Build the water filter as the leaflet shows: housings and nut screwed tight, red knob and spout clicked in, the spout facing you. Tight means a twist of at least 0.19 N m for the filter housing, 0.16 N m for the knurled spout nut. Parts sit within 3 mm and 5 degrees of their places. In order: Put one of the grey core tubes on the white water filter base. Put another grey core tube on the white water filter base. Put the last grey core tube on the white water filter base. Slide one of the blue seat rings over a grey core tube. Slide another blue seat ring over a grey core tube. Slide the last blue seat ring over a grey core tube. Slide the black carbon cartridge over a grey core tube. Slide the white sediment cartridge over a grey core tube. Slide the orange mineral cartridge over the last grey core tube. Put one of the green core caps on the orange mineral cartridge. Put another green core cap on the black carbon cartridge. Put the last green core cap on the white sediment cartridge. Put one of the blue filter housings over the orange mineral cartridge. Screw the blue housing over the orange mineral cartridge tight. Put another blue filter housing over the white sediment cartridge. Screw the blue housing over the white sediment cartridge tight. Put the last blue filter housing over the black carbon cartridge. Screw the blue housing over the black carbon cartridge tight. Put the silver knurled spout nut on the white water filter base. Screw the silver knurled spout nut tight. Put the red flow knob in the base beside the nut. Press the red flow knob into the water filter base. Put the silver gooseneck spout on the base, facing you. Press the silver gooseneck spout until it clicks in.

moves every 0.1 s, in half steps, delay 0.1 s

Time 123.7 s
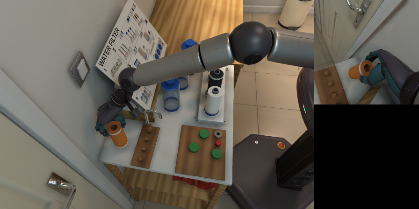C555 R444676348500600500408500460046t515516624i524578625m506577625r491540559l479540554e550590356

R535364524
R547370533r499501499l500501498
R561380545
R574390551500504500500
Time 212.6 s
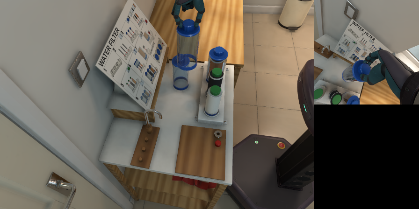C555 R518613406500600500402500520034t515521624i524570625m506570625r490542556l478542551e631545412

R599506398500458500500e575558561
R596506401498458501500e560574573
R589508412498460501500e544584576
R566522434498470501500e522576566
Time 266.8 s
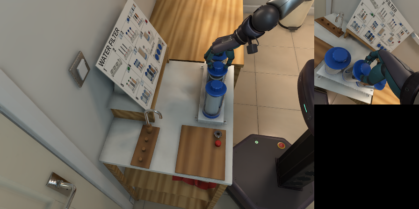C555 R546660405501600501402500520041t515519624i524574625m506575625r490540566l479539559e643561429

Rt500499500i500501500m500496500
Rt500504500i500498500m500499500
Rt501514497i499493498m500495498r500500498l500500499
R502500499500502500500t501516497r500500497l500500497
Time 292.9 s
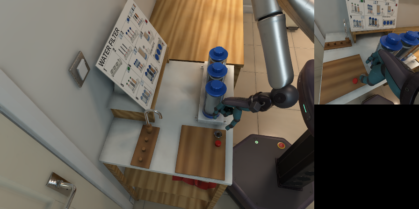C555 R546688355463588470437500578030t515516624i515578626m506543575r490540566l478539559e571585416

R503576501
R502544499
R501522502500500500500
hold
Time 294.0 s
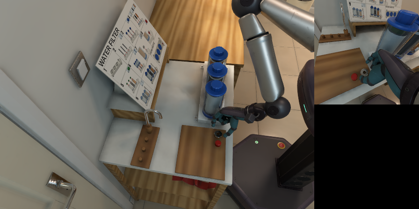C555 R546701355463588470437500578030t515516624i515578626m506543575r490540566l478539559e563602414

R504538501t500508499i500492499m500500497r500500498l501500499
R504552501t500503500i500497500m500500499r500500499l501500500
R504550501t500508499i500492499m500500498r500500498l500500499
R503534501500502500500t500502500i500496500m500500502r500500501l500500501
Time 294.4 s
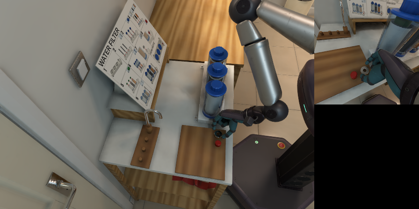C555 R546707355463588470437500578022t515521624i515573625m506543573r490540565l479539559e562606413

Rt500503500
Rt500502501i500497501
R502498499500498500500i500496501
R502498499t500503500i500496500
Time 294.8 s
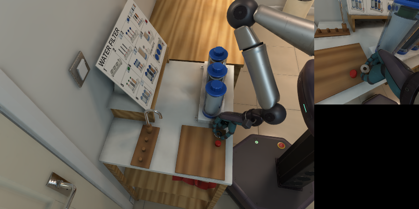C555 R546710355463588471438500578017t515524624i515569626m506543574r490540566l479539559e561610412

R502498499500500500500t500503499i500495498
Rt500510498i501490497m500500497r500500498l500500498
Rt501517496i502484495r500500497l501500497
Rt501518495m500500497
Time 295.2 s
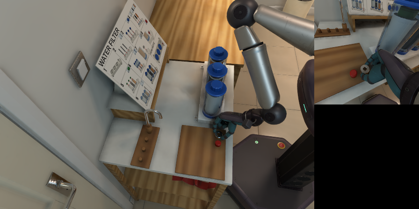C555 R546710355463588471437500578015t515525624i515566625m506543573r490540565l479539559e561610412

Rt502518495i503484495m500500497r500500497l501501497
Ri503483495m500500497r500500497
R503496501m500500497l500500498
R503474501m500500497r500500497l500500498
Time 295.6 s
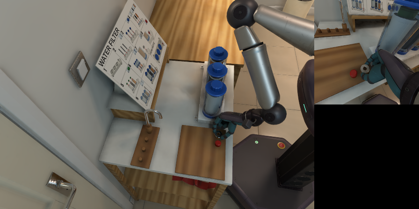C555 R546710355463588471438500578014t515526624i516566625m506544569r490540561l479540555e560610412

R502446499e515454512
R500410500m500500497r500501497l500501498e528420514
R502384499e542390520
R501364502m500500497r500501498l500501498e560364516
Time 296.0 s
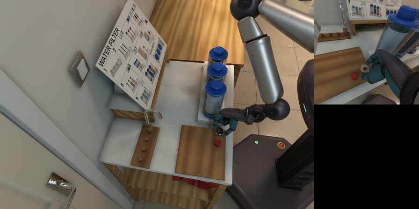C555 R546700355463588471438500578014t515526624i516566625m507544566r490541558l479540553e562604414

R503358501e578352514
R501356504e601344511
R501358508m500501499r499501499l500501499e630344510
R497362524e669348513
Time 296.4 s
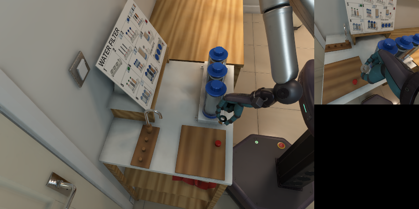C555 R546676355463588471438500578014t515526624i516566625m507544564r490541557l478541551e574580416

R493374542499494503500e702364513
R489400556499478504500r500502499e720390509
R487428561501458508500e714420498
R483452564501444510500e696458500
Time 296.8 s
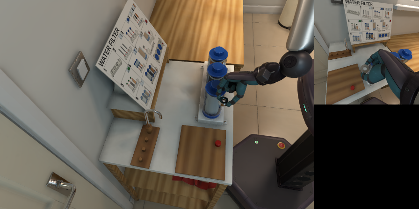C555 R544656362464588469433499574014t515526624i516566625m507545563r490543556l478542551e606555418

R478464581503430514500
R471472604503420516500
R471478628504412518500
R473488640504410518500
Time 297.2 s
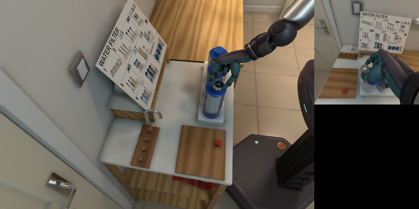C555 R540650375474586457409493541014t515526624i516566625m507545563r490543556l478542551e637551420

R480494642504408518500
R488500641503412516500t503517495
R502500640502430512500
R512500639503450508500
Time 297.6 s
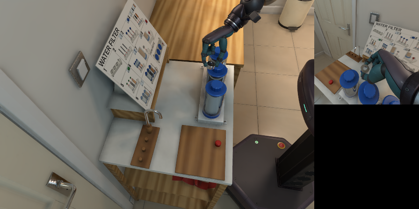C555 R537648399490586449402482489014t516526624i516566625m507545563r490543556l478542551e643562429

R524496635502468506500
R531496633501478504500
R540500632501482504500
R545508630501482502500
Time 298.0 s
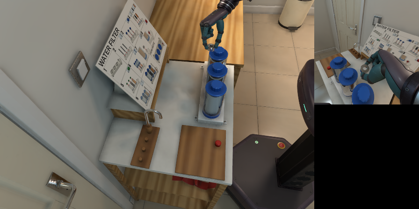C555 R541648423497586449407479470014t516526624i516566625m507545563r490543556l478542551e642571437

R547530623501482502500
R544554612501482502500
R534586590
R526610565
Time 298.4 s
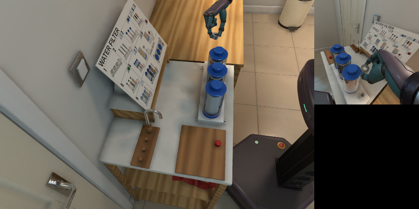C555 R548654444501586449411477461014t516526624i516566625m507545563r490543556l478542551e641581442

R516628535
R507636515
R503634503
R500626500
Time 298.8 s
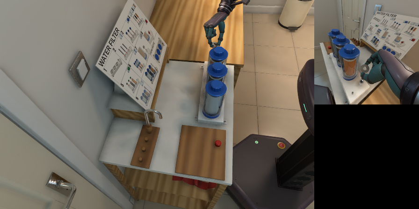C555 R551676451501586449411477460014t516526624i516567625m507545563r490543556l478542551e638596448

R501602497
R501576496
R501544497
hold
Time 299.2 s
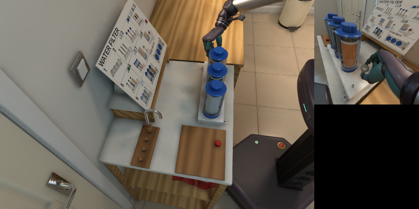C555 R550693451501586449411477460014t516526624i516567625m507545563r490543556l478542551e634608450

hold
hold
R501498497
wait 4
R501500497500498500500
R501506497
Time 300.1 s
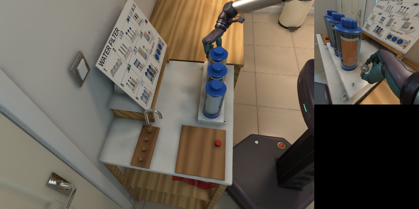C555 R551695451501586449411477460014t516526624i516567625m507545563r490543556l478542551e634610450

R499510498
R499512496499498498500
R499510496
R499508496
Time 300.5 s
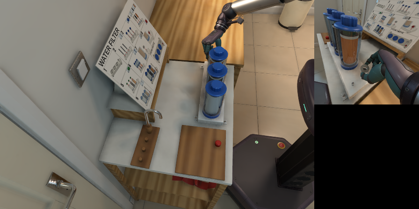C555 R550696451503586449412478458014t516526624i516567625m507545563r490543556l478542551e633611450

hold
R497500497
R496498495
R494498496
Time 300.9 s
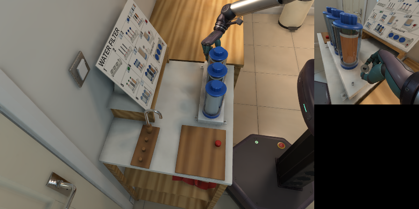C555 R550697451503586449412478458014t516526624i516567625m507545563r490543556l478542551e632612450

R496500495504500494500
R496502495506500487500
R494504496510500480500
R494506496511500477500
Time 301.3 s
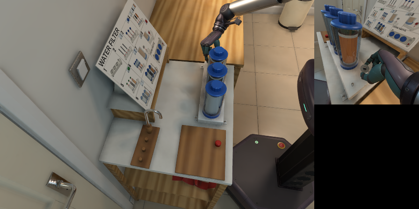C555 R549698450507587451411483458015t517526624i516566625m507545563r490543556l478542551e630611450

R497506497511500477500
R499504496510500480500
R499502498508502485500
R501500497
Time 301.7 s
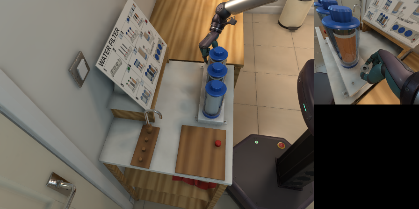C555 R549699450518588456410497457015t517526624i516566625m507545563r490543556l478542551e624606449

R501500497
hold
hold
R504500499500512500500t500517495i502484495
R506500498501530502500
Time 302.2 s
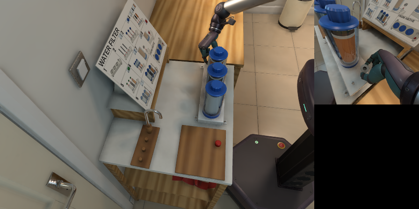C555 R549699450520588457409500458015t517526624i516566625m507545563r490543556l478542551e623604449

R508498499503560501500
R510498499503588501500
R512500498500612500500
R513500496500624500500
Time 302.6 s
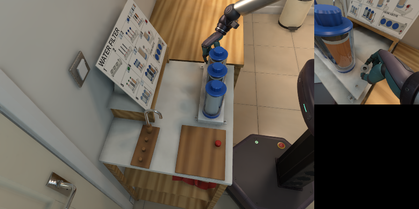C555 R549699450503588453400500493015t516526624i516566625m507545563r490543556l478542551e632600449

R511500494500630500500
R510500492500628500500
R509500491500616500500
R508500491500600500500t503514497i501487497
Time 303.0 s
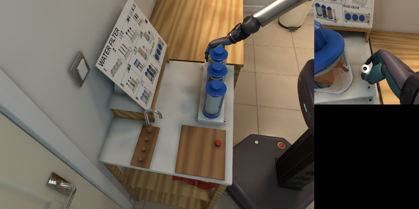C555 R550699450470588463422500563015t514526624i516566625m507545563r490543556l478542551e649593445

R506500492500574500500t501505499i500495499
R503500495502550499500t500498500i500501500
Rt500496500i501502499
R499500498502504499500t500494500i501503499
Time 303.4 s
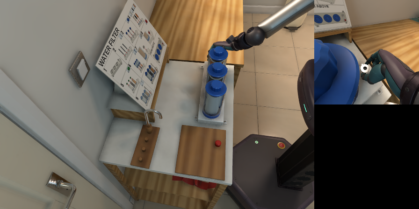C555 R550699450458588479455500589017t514525624i516569626m507545563r490543556l478542551e655599445

R500500500500480500500t501494501i500505500m500499504r500499502l500499501
R498500501500458500500t500496501m500498507r500498506l501498505
R495500504500428500500i499503500m500498507r500498504l500498504
R493498504501402502500i499501500m500500506r500498506l501498506
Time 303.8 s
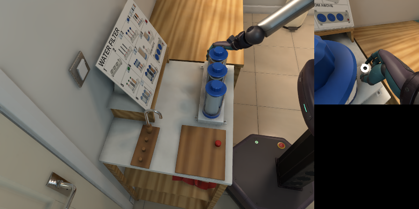C555 R550699450461588474444500583024t515519624i516573625m507543568r490542559l478540553e654598445

R494498506501384502500m500501504r500499505
R494498506500376500500m500501503r500499505l501500504
R492498503500372500500r500500502l500500502
R491498499500372500500m500500501r500500501
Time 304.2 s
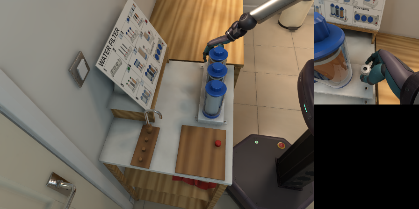C555 R549700450485588455405499531025t515519625i515574625m507543573r490540565l479539559e647595446

R492498496500372500500
R492498494500372500500r500500501
R493498492501370497500
R492498490501372497500t501505500i500497500
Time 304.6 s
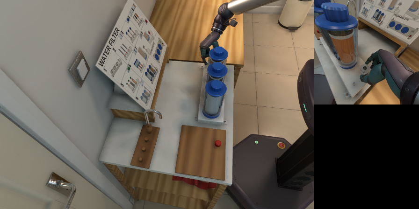C555 R549700451519589458410499457025t515519625i515574625m507543574r490540566l478539559e627604449

R494498489499380498500t501506500i500496500
R496496489499392498500t500506500i500496500
R499496490499418498500t500505500i500496500
R499496492500446500500t500505500i500496500
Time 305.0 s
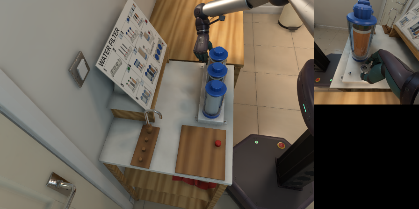C555 R549700450542589480458500409017t515525625i515571625m507543574r490540566l478539559e602613445

R501498496500478500500t500502500i500495500
R501500497500500500500t500506498i500495499r500500499
R502500499500528500500t500512496i501489497m500500497r500500497l501501498
R503500501500556500500t501519494i503483495
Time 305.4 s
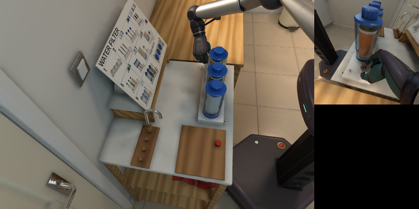C555 R549699450544589486471500404016t516526625i515569626m507543574r490540566l478539559e595614442

R506498504500584500500t501518495m500500497r500500497l501501497
R506498506500604500500m500500497r500500497
R508498506500616500500m500500497r500500497l500500498
R509498503499622503500m500500497r500500497l500500498
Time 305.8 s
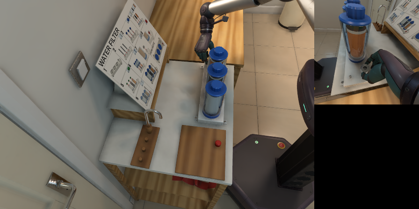C555 R549700450533588467429500429014t514527624i516568625m507543570r490540562l479540556e608610447

R511498501499624503500m500500497r500500497l500500498
R511498501501624502500
R510498499500624500500t504518495m500500497r500501497l500501498
R511498496500624500500
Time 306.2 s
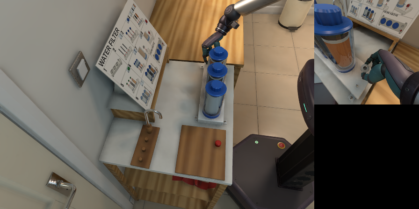C555 R549700450503588453400500494014t514527624i516567625m507543566r490540559l479540554e632600449

R511498494501624502500
R508498493501622502500i501485496m500501498r499501499l500501498
R508498491502614499500
R506500492502600499500t504515496i501487496
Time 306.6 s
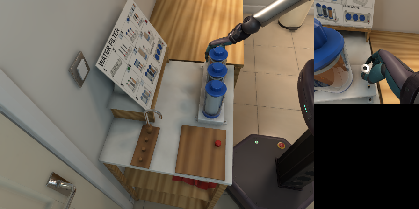C555 R550700450470588463422500562014t514527624i516567625m507544564r490541557l478541552e650594445

R504500492502576499500t502506499i501494499m500500501r501500500l500500501
R503498495502550499500t500499500i501500500m500499501
Rt500497500i501502500
R499498498500504500500t500495500i500504500
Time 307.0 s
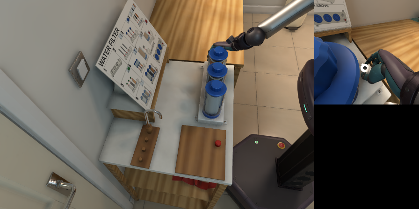C555 R550699450458588479455500589016t514526624i516569626m507544564r491542557l478542552e655600445

R497500499500482500500t500494500i499505500m500500504r499500503l500500501
R496500501500460500500t501495500m500500506r499499504l501498505
R495500504502432499500i499502500m500500506l500499504
R494498506503406501500m500500506r500499505
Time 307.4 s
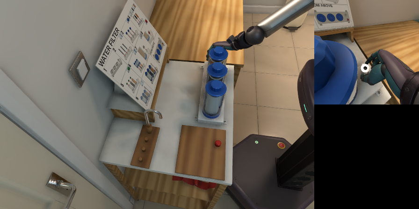C555 R550700450461588474445500583024t514520624i516574626m507543568r490541560l478540555e654598445

R494498506501386502500r500500505l500500502
R493498504500376500500m500500503
R492498503500372500500r500500502
R493500498499372498500r500500501l500500501
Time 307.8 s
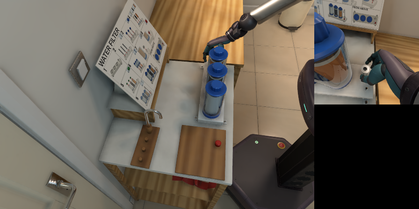C555 R549700450484588456405499533025t515519624i515574626m507543573r490541565l478540557e647595446

R493498498499372498500
R492498494499372498500
R491498492500370500500
R492498490500372500500t500502500i500497500l501499501
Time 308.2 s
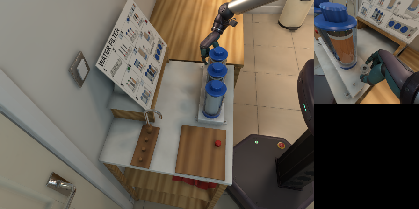C555 R549700451519589458409500459025t515519624i515574626m507543574r490540566l478540558e627603449

R494498489500378500500t500505500i500495500
R496498489499390498500i500495500l501499501
R498498488499416498500t500504500i500495500
R499498490499444498500t500504500i500499500
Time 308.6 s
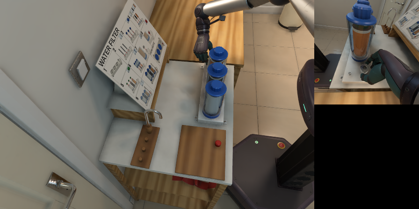C555 R549700450542589480457500410019t515523624i515570626m507543574r490540566l479539559e603612445

R501498496500470500500
Rt500504500
R501498497t500503499i500493498
Rt500509498i501486497m500500497r500500497l500500498
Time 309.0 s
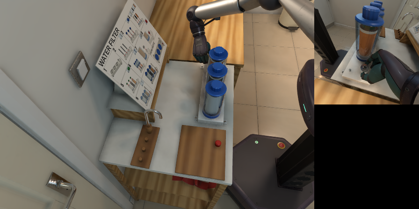C555 R549700450545589488474500403016t515526624i515570626m507543574r490540566l479539559e594614442

Rt501515496i502480495
Rt501516496i502483496m500500497r500500497l501500497
R502498499500510500500t502517495i503483495m500500497r500500497
R503498501500524500500m500500497r500500497l501501498
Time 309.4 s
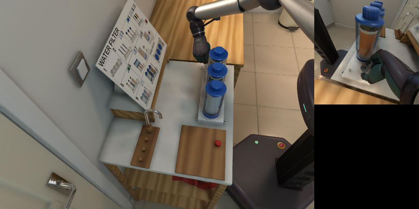C555 R549700450545589488474500403014t515526624i515567625m507543571r490540563l479539557e594614442

R503498503500552500500m500500497l501501498
R506498504500580500500m500500497r500500497l500500498
R508498506500606500500t502516496m500500497l500500498
R510498505500626500500
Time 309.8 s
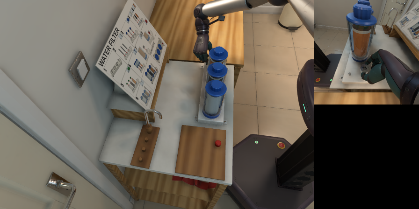C555 R549700450539588474445500416014t515526624i516567625m507543567r490540560l479540554e602612445

R512498504500636500500m500500497r500501498l500501498
R513498502500642500500e666432506
R513498500499642503500
R514498497499642503500m500501499r500501499l500501499
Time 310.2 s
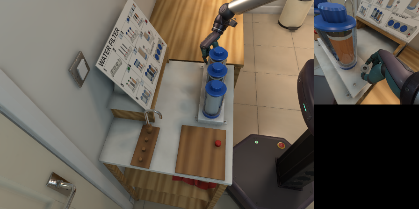C555 R549700450510588454402501480014t515526624i516567625m507544564r490541558l479541552e627602449

R513498494501638502500
R512498492500634500500
R509498491500624500500m500501500r499501499
R507498489500610500500
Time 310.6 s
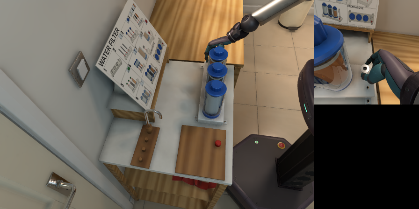C555 R550700450473588461418500557015t514526624i516566625m507544563r490542557l478541551e648594446

R505500490500586500500t502509498i501492498
R504498492502558499500t501500500i500499500m500499500r501499500
R502498493502532499500t500497500i500502500
R501498496502512499500t500495500i500503500
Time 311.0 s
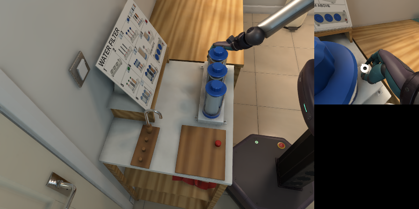C555 R550700450458588478454500589017t515525624i515568626m507545563r490542556l478542551e654599445

R499500498500490500500t500494500i500505500m500499503r500499502l500499501
R498500501500468500500i500506500m500499506r499499504l501497503
R497500503500440500500t501498500i500504500m499501507l500498505
R493498504500412500500m499500506r500500506l500499503
